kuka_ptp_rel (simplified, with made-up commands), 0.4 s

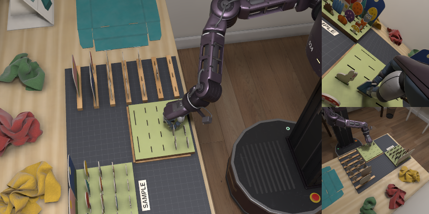R joints 85 5 -109 78 47 -68 96, 579 73 67, 4 1 -100, 99 -10 4, 0, tips 13 31 105, 14 42 105, 5 37 58, -8 35 52, -18 33 47. Torso joints 657. Base. Camera 727 744 1206, -9 -55 -83, -99 16 0

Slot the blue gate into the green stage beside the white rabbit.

PTP_REL {A1 -0.53, A2 -0.23, A3 -0.14, A4 -0.60, A5 -0.39, A6 0.34, A7 0.04}
GRIP(0.1)
